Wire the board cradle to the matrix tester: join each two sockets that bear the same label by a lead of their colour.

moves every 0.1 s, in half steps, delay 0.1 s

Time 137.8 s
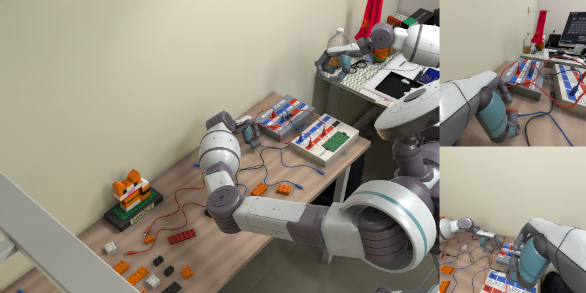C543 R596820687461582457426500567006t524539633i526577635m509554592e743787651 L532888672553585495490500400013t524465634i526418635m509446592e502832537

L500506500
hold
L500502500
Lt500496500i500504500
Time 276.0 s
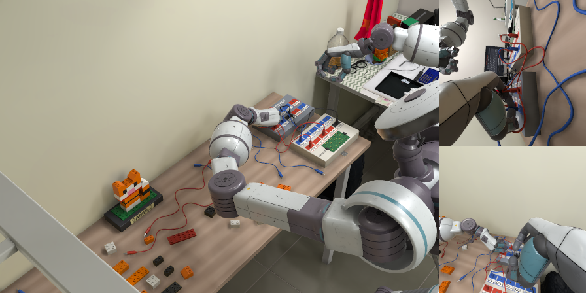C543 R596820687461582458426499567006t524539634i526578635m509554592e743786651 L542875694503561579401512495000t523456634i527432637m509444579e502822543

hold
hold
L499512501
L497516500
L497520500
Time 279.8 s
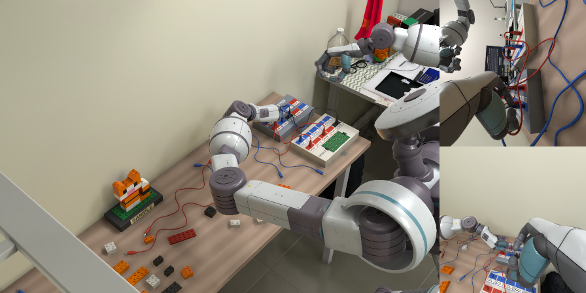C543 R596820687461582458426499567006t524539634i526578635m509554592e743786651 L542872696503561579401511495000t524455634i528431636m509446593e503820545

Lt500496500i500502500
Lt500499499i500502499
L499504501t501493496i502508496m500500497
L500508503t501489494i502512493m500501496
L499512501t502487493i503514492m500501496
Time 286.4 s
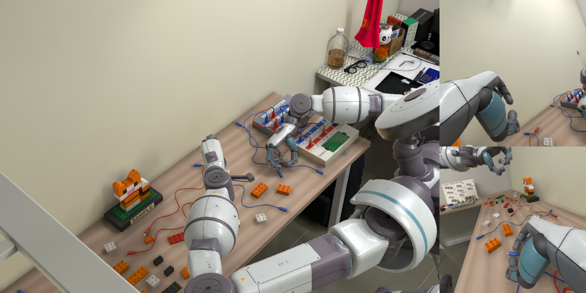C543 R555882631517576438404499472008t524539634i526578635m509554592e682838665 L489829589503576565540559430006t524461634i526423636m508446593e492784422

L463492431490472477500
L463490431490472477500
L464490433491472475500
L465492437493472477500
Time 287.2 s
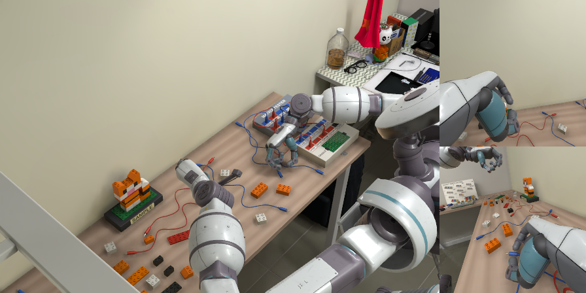C543 R555882631517576438404500473008t524539634i526578635m509554592e682838665 L474825560506581558581530450006t524461634i526423636m508446593e507786401

L464488433493472474500
L461486433494472473500
L462486434494472476500e527516473
L466488442494474478500e521516478
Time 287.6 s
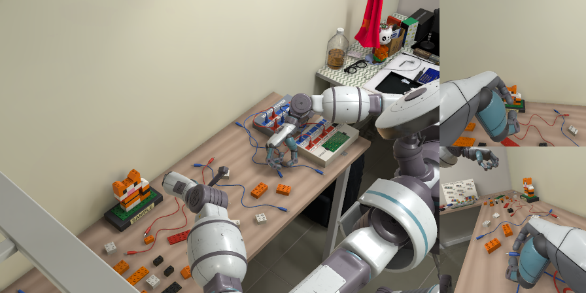C543 R555883631517576438404500473008t524539634i526578635m509554592e682838665 L466822546509582557594512467006t524461634i526423636m508446593e513788394

L473490452495480480500e516512488
L481490466498486486500e510506493
L486494478498490491500e506504497
L493498490
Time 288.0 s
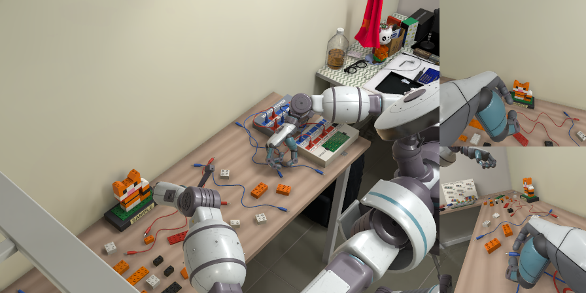C543 R555882631517576438404500473008t524539634i526578635m509554592e682838666 L462821538512582557598501478006t524461634i526423636m508446593e516791391

L499498499499498499500
hold
hold
R496502496500498500500
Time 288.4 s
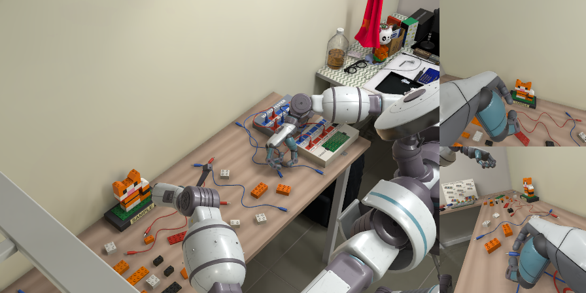C543 R555883631517576438404500473008t524539634i526578635m509554592e682838666 L462820537512582556598500479006t524461634i526423636m508446593e516791391

R490506492500494500500
R486512488500492500500
R485516486500490500500
R488518487500492500500
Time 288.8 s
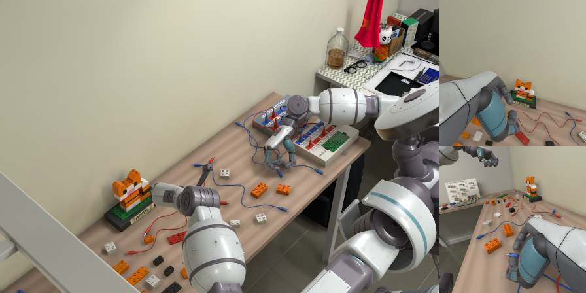C543 R553885629521576439405500467008t524539634i526578635m509554592e677841665 L462820537512582556598500479006t524461634i526423636m508446593e516790391

R490518492500494500500
R496518498
R499516499
R500512500
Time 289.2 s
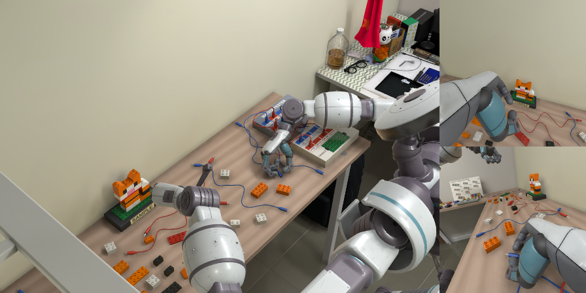C543 R552888628522576439406500465008t524539634i526578635m509554592e675843664 L462820537512582556598500479006t524461634i526423636m508446593e516790391

R500508500
hold
hold
Rt499499500
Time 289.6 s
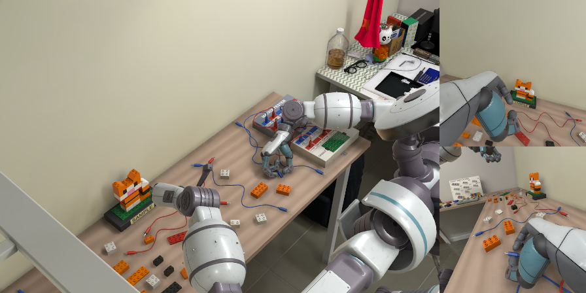C543 R551889628522576439406500465008t525539633i526578635m509554592e674843664 L462820537512582556598500479006t524461634i526423636m508446593e516790391

Rt499502500i500498500
R503504500500502500500t499505500i500495500
R504504502500504500500
R504504502500504500500i501495500
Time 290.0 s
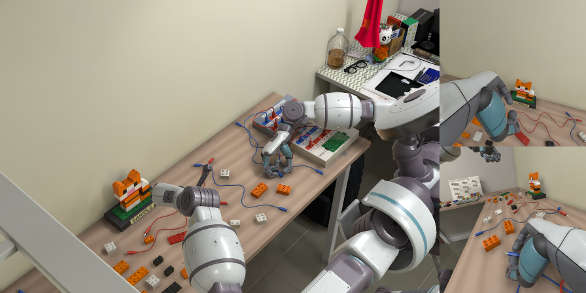C543 R552889628522576439406500466002t525542633i527574635m509554592e675843664 L462820537512582556598500479006t524461634i526423636m508446593e516791391

Rt499502500i501495500
R499504499t499502500i501495500
Rt499498500i500499500
Rt499502499i500498498
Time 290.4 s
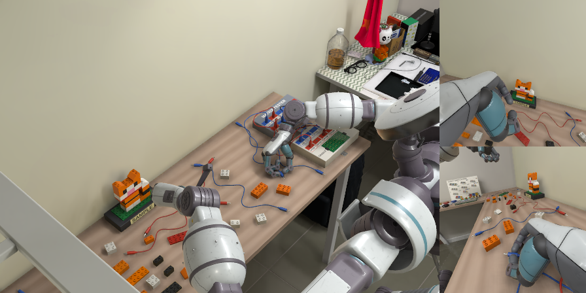C543 R552889628521576439406500467000t526543633i527570636m509554592e676843664 L462820537512582556598500479006t524461634i526423636m508446593e516791391

Rt499504498i500495497m500500496
Rt499506498i501494497
Ri501495498m500500496
Rm500500496
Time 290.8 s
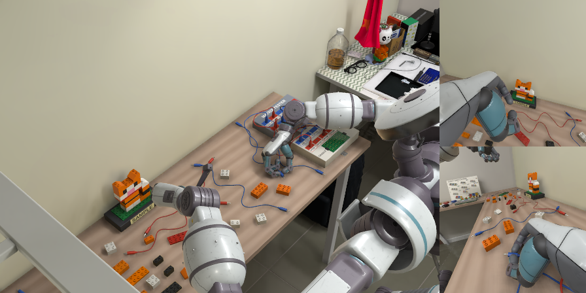C543 R552889628521576439406500467000t525543632i527569635m509554588e676843664 L462820537512582556598500479006t524461634i526423636m508446593e516791391

Rm500500496
Rm500500496
Rm500500496
hold
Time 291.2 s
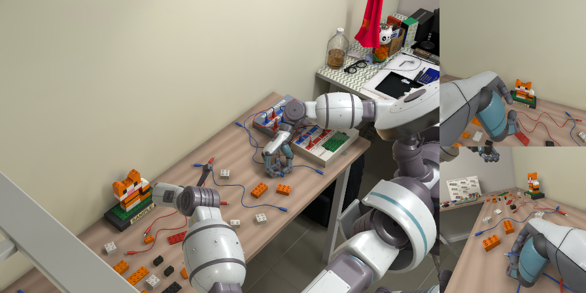C543 R552889628521576439406500467000t525544633i527569635m509555583e676843664 L462820537512582556598500479006t524461634i526423636m508446593e516791391

Rm500500496
hold
hold
R500500500t500508497i501493497m500501499
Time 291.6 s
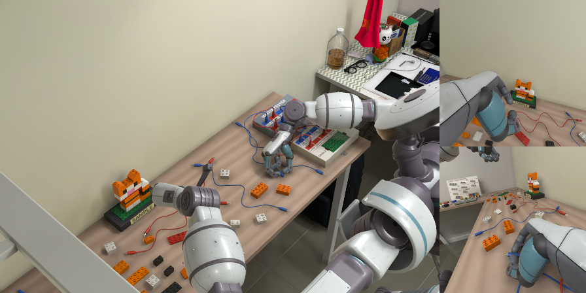C543 R552889628521576439406500467000t525544633i527569635m509555579e676843664 L462820537512582556598500479006t524461634i526423636m508446593e516791391

R500494500t500509497i501492496
R500486500
R500478500t500506498i501494497e503486506
R500472500t500504498i501496498e501482507
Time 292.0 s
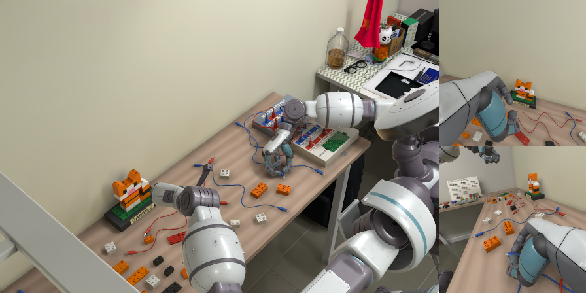C543 R552887628521576439406500467000t525544633i527569635m509556579e676842665 L462820538512582556598500479006t524461634i526423636m508446593e516790391

R500466500
R500468500
R500474500
R500486500
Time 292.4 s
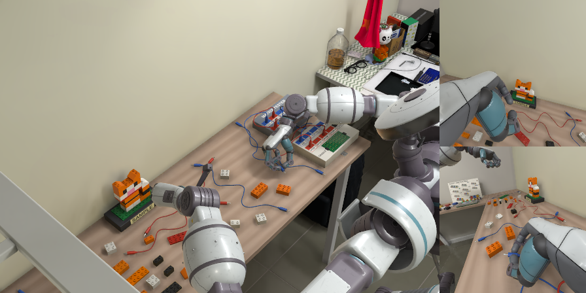C543 R552880628521577439406500467000t524544633i528569635m509556579e676839666 L462820537512582556598500479006t524461634i526423636m508446593e516790391

hold
hold
R503492503504502502500
R504480504510502502500
R511460509518504505500
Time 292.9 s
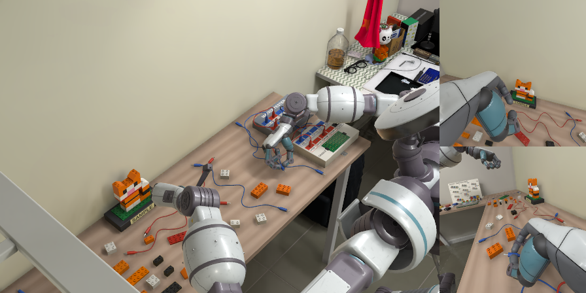C543 R552879629520578440405500468000t524544633i528569635m509556579e678837666 L462821538512582556598500479006t524461634i526423636m508446593e516790391

R515446511525504507500
R523434517531506507500
R525428518534506507500t501505498i501495498e540438518
R526426523535506509500i501494497e543436515
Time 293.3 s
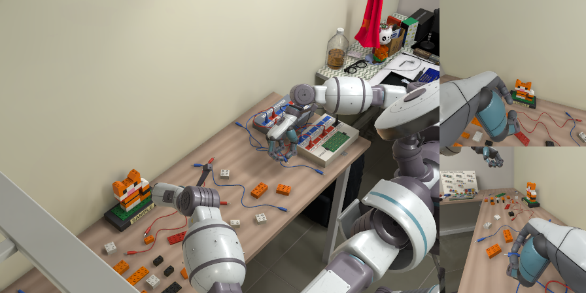C543 R556867632515589456404501471000t524544633i528569635m509556579e685827670 L462820537512582556598500479006t524461634i526423636m508446593e516790391

R528430526535506509500t501507497i501493496
R532434530535508509500
R534440534536508508500t501509496i501492496
R536450540536506508500 L500500500
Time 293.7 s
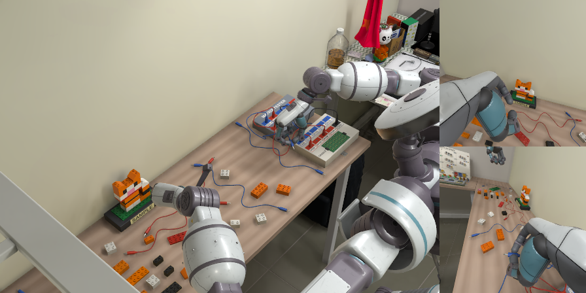C543 R562853639507598480403502477000t524544633i527569635m509556579e695815671 L462820537512582556598500479006t524461634i526423636m508446593e516790391

R540460545536506508500i502491495
R545474551536506510500
R548484554536506510500
R548494556536506508500t501508497i501492496
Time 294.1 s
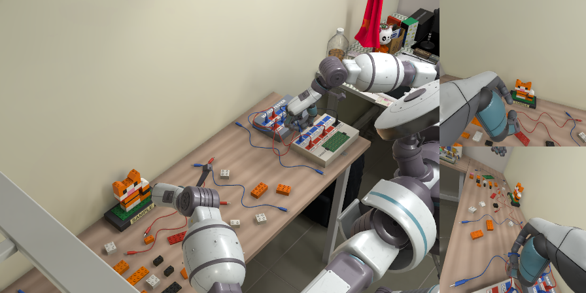C543 R570846650500600506402501482000t524544633i528569636m509556579e708808669 L462821537512582556598500479006t524461634i526423636m508446593e516790391

R546498558536508508500t501507497i501493496
R546502558535508509500t501506497i501494497
R546504558536506510500t501505498
R546504558538506509500t501504498i501496498
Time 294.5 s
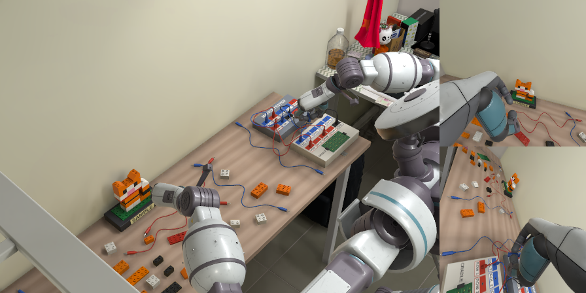C543 R580845663495595532401499487000t524544633i527569636m509556579e722802664 L462821537512582556598500479006t524461634i526423636m508446593e516790391

R545506556536508508500t501505498i501495498
R537510550536508508500t501506497i501494497
R525516542538508509500t501505498i501495498
R502526523538506509500i501494497
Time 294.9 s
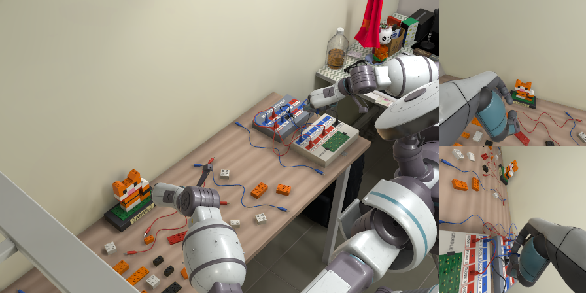C543 R588846676492582556400496492000t525544633i527569636m509556579e732798658 L462820537512582556598500479006t524461634i526423636m508446593e516790391

R482534500535506509500i501495497e477528510
R465544485532506509500t501506497i501494497e458550519
R459550478528506507500t501507497
R467558476521504505500t501508496i501493496
